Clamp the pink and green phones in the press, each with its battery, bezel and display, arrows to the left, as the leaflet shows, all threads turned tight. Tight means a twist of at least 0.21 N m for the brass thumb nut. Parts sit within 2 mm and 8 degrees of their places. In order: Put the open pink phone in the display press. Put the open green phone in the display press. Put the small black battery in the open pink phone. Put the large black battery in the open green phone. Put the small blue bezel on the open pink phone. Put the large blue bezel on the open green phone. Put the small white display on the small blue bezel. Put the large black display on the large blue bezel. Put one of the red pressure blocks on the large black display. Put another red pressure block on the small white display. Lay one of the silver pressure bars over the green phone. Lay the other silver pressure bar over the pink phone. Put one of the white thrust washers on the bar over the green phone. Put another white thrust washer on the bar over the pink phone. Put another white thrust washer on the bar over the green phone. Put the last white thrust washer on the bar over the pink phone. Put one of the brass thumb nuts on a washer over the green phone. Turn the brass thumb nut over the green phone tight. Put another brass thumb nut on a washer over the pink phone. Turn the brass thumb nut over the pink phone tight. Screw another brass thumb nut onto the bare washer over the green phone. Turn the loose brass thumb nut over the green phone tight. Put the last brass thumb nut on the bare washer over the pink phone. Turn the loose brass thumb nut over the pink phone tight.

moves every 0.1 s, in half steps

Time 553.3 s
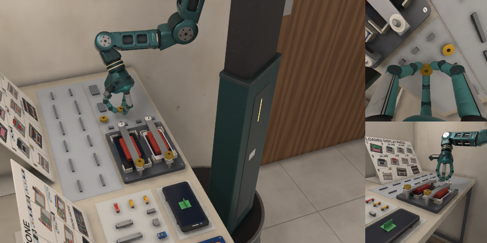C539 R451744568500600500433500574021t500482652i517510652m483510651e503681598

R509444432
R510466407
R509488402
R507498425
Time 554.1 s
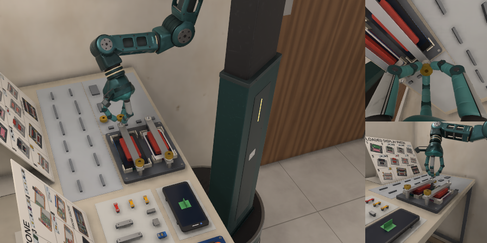C539 R453736545500600500433500574021t500482652i517510652m483510651e499680591

R500500500
hold
hold
Ri487491493
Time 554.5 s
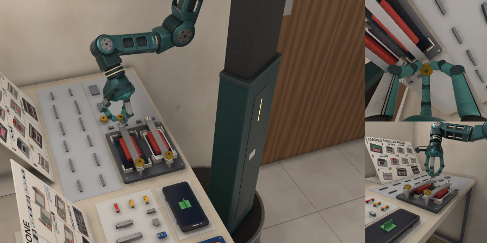C539 R453736545500600500433500574021t500482652i517510652m483510651e499680591

hold
hold
R500504500i487491493
R498510499i487491493
R498514499i487491493
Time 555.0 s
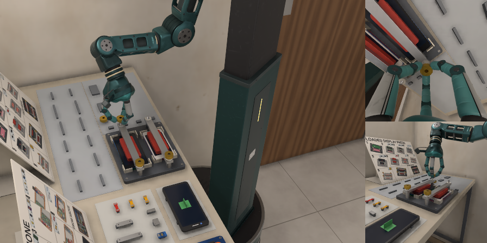C539 R453738545500600500433500574021t500482652i517510652m483510651e499680591

R498514499500504500500i487491493
R500508500500516500500i487491493
R500502500500534500500i488491493
R498500499500562500500i488491493
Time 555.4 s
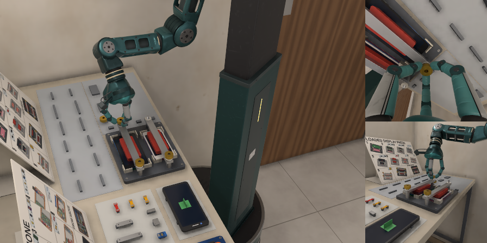C539 R453739545500600500448500585021t500482652i517510652m482510652e500680592

R500500500500586500500i488491493
R500498500499596502500i488491493
R500500500499594502500i488491493
R500500500499576502500i488491493
